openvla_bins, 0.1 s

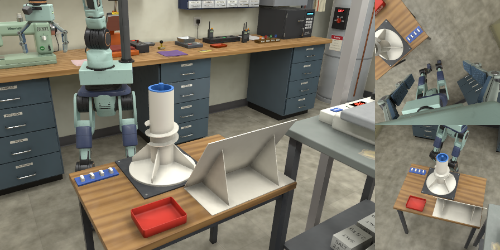R -569 -292 1302, -1 92 40, -99 5 -16, 138. Base. Camera 737, 1 -92 -40

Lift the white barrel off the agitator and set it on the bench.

128 128 128 128 128 128 255 128 128 128
